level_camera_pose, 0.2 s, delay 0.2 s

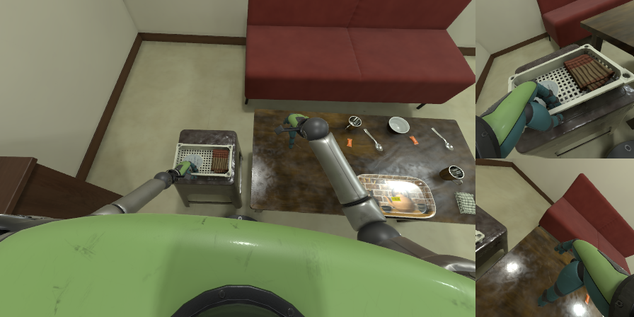R 213 674 405, 0 100 0, -3 0 100, 96, tips 15 -12 123, 23 106 124, 6 106 125, -10 40 66, -21 39 60. L -222 919 310, 34 94 -7, -4 -6 -100, 11, tips 15 -32 125, 24 -58 126, 6 -59 126, -10 -40 66, -21 -39 60. Camera 927, 0 92 40, 100 0 0
R553668351500600500497500600096t500500500i500500500m500500500r500500500l500500500 L445730328534594493496494400011t500500500i500500500m500500500r500500500l500500500

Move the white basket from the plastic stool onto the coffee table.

L445730328534594493496494400000t501489496i499508497m500507498r500500499l501500500
